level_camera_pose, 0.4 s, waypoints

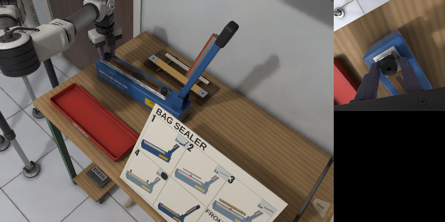R -155 812 847, 0 100 1, 81 -1 58, 34. Base. Camera 1725, 7 81 59, 100 -9 0
R461703462500600501581499558034 B500500500

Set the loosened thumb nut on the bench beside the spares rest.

R461703462500600501592500538000
